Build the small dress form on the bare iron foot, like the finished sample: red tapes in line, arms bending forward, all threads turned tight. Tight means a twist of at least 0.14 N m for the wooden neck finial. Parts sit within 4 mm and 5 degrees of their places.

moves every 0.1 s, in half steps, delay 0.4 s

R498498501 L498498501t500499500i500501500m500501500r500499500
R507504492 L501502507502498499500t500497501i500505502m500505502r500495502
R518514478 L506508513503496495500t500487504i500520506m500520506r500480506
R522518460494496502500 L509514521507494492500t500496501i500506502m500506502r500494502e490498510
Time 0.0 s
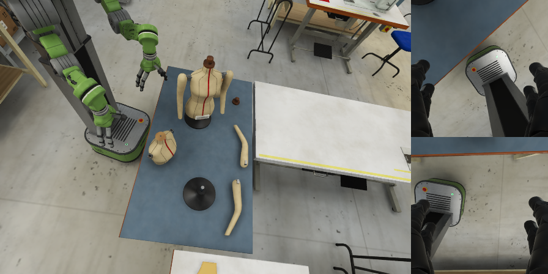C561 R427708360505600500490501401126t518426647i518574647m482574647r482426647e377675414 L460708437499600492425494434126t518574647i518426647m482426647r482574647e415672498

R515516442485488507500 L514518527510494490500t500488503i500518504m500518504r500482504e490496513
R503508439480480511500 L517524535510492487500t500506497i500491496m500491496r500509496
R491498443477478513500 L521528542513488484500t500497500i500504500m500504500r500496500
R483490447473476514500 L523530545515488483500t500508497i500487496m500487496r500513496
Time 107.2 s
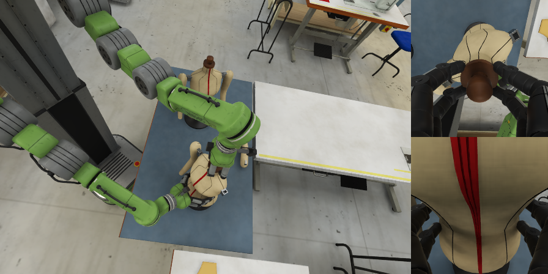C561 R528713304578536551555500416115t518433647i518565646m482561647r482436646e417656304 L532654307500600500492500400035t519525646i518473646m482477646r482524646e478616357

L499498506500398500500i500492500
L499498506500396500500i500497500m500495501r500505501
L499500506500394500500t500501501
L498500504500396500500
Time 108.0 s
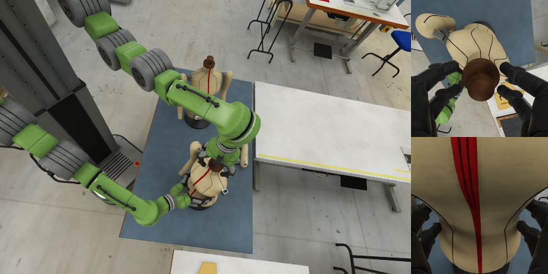C561 R528713304578536551555500416115t518433647i518565646m482561647r482436646e417656304 L532654307500600499594500466053t518534646i518465646m482466647r482534647e477610359

L501500504500394500500e504502499
L501500504500396500500e503500500
L499500506500396500500e503498500
L499500506500396500500e503498500
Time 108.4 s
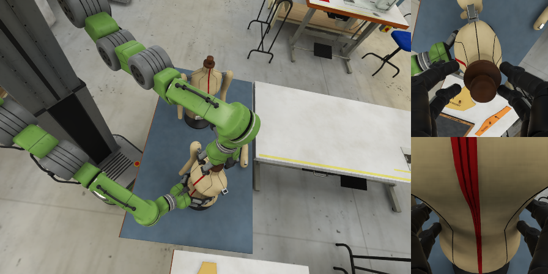C561 R528713304578536551555500416115t518433647i518565646m482561647r482436646e416657305 L531654307500600500590500544052t518534647i518465646m482466647r482534647e476608359

L498500504498396501500e503498500
L498500504498396501500e502498499
L499500506500396500500e503500498
L499500506501394502500e503502498
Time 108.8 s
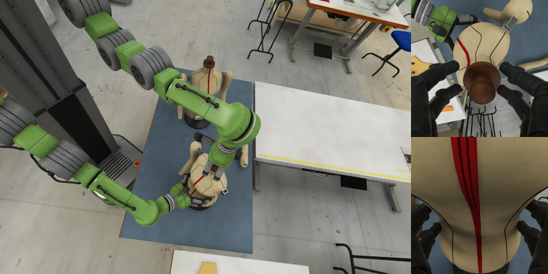C561 R528713304578536551555500416115t518433647i518565646m482561647r482436646e416657305 L532654307500600500521500598052t518534647i518465646m482466647r482534647e476608359

L498500504500394500500e503500498
L498498504500396500500e502498499
L498498504500396500500e503500498
L499500506500396500500e503498498
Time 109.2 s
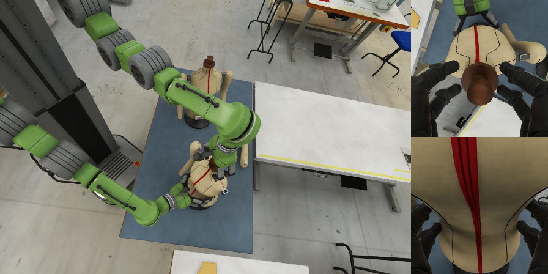C561 R528713304578536551555500416115t518433647i518565646m482561647r482436646e416657305 L532654307500600500453500588052t518534647i518465646m482466647r482534647e476608359

L498500504500396500500e502496499
L498500504500394500500e503500498
L498500504500394500500e503502498
L501500504500400500500
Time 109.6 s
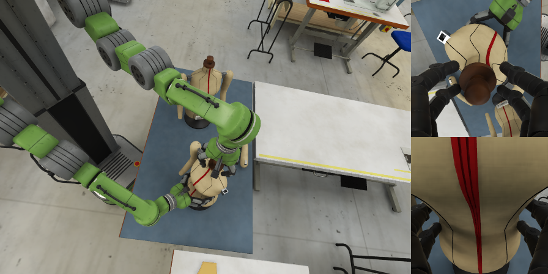C561 R528713304578536551555500416115t518433647i518565646m482561647r482436646e416657305 L531654307500600500404500528052t518534647i518465646m482466647r482534647e477608359

L501498504500414500500e503496500
L498498504500432500500t500497500i500503500m500503500r500497500
L498500504500456500500t500491500i500508500m500509500r500491500e502502499
L498498504499478498500t500488500i500512500m500513500r500488500
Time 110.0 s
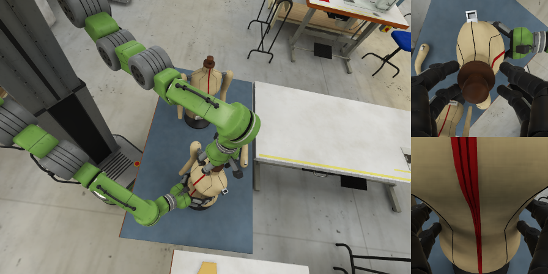C561 R528713304578536551555500416115t518433647i518565646m482561647r482436646e416657305 L531654307500600500413500450052t518534647i518465646m482466647r482534647e476608359

L498500504500496500500t500498500i500505500m500504500r500496500
L498500504498506501500t500498498i500505498m500504498r500496498
L498500504498512501500t500495497i500509497m500509496r500492497
L498500504500520500500t500491497i500513496m500513496r500488496
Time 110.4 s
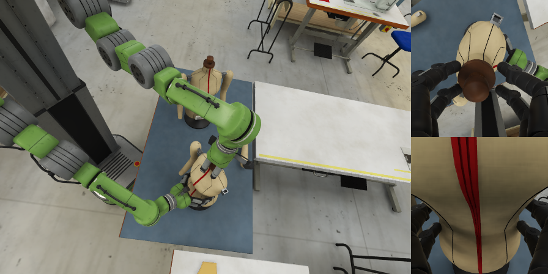C561 R528713304578536551555500416115t518433647i518565646m482561647r482436646e416657305 L532654307500600500443500418043t518528647i518469647m482471647r482529647e476607359

L498498504500542500500t500494499i500510498m500509498r500492498
L498498504500566500500t500494499i500510498m500509498r500492498
L498498504499584498500t500494498i500511497m500509497r500491497
L498498504499596498500t500492497i500513496m500512496r500489496e506520495
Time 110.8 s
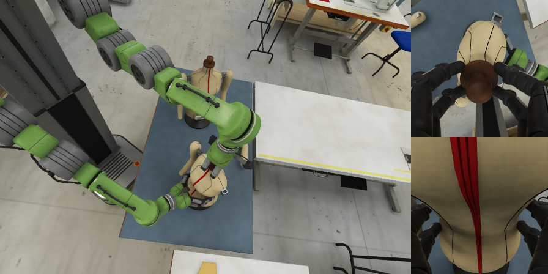C561 R528713304578536551555500416115t518433647i518565646m482561647r482436646e416658305 L532654307499600500439499421034t518524645i518474646m482476646r482523645e477608359

Re510490497 L498498504500600500500t500491497i500515495m500514495r500487496
L500498503500600500500t499490497m500514495r500487496
Ri500493502 L500498503500602500500i500515495e503500498
L498498504500602500500
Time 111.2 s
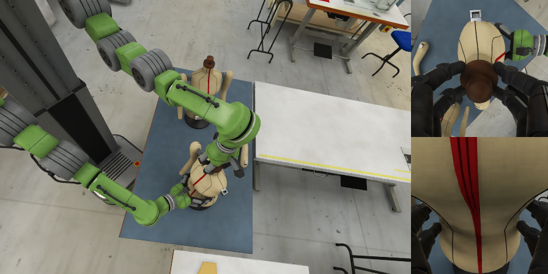C561 R528713304578536551555500416115t518433647i518565646m482561647r482436646e416658305 L532654307500600500407500463033t519524646i518475646m482477646r482523645e477610359

L497498505498600501500e502498499
L498498504498602501500e503494500
L498498504499602498500e502496499
L498498504499602498500
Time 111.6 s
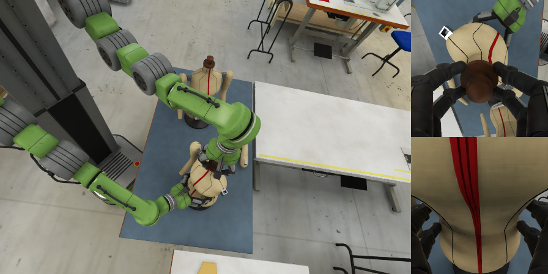C561 R528712304578536551555500416115t518433647i518565647m482561647r482436646e416657304 L532654307500600500412500547032t519524645i518475645m482478645r482522645e477613358

L498498504500600500500e503498498
L498498504500600500500e502492499
L498498504500602500500
L498498504500602500500e502500499
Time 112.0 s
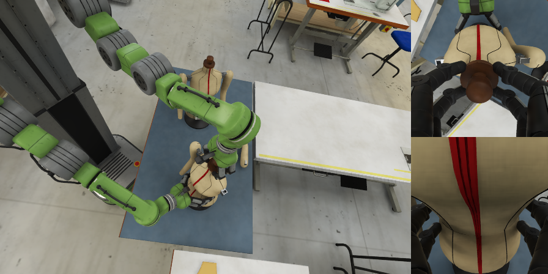C561 R528712304578536551555500416115t518433647i518565647m482561647r482436646e417656304 L532654307500600500462500592032t519524645i518475645m482478645r482522645e477613358

Re504504499 L498498504497602500500e503494500
L498498504497602500500
L498498504500602500500
L498496504500602500500e503496498
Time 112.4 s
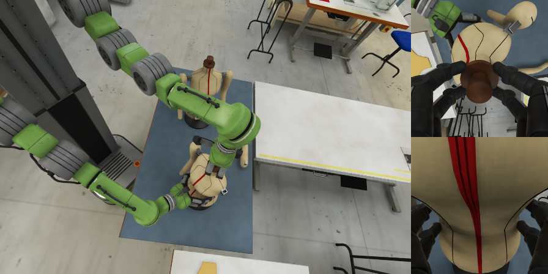C561 R528713304578536551555500416115t518433647i518564647m482561647r482436646e417656304 L532654307500600501537500593032t519524645i518475645m482478645r482522645e477613358

L498496504498600501500e501492502
L498498504498600501500
Re507498499 L498496504498602501500e502496499
L497496505499602498500e500494500
